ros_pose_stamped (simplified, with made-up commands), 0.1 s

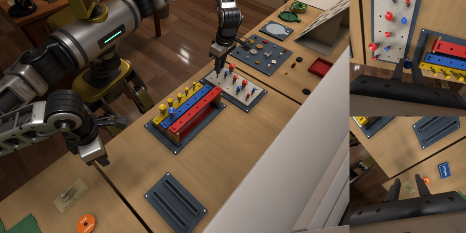R 340 -300 1023, 0 0 -100, 90 -44 0, 40. L 402 265 950, 0 0 -100, -15 -99 0, 21. Base. Camera 635 -351 1527, -34 44 -83, 81 59 -2
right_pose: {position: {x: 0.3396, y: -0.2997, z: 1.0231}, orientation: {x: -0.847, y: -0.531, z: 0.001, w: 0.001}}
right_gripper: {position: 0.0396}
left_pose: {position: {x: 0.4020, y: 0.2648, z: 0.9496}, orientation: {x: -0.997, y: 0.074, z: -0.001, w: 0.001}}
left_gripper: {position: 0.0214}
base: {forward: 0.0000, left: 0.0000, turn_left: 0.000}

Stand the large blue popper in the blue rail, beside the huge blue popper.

right_pose: {position: {x: 0.3397, y: -0.2999, z: 1.0227}, orientation: {x: -0.847, y: -0.531, z: 0.001, w: 0.001}}
left_pose: {position: {x: 0.3962, y: 0.2180, z: 0.9682}, orientation: {x: -0.997, y: 0.074, z: 0.000, w: 0.000}}
left_gripper: {position: 0.0136}
base: {forward: 0.0002, left: -0.0001, turn_left: 0.000}
